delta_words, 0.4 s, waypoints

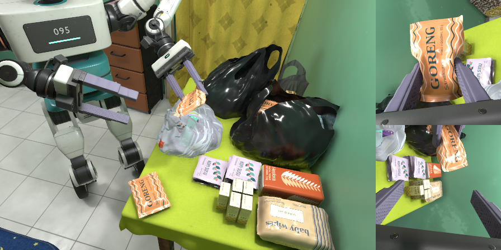R -148 369 466, 92 38 2, 37 -87 -34, 120. L 28 399 556, 49 50 -72, -75 66 -6, 54. Camera 674, 1 67 74, 100 -2 0

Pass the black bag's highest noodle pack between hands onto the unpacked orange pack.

R right 21 up 1 away 17 cw 3 L left 23 near 28 tipaway 4 cw 17 tipright 12 close 1
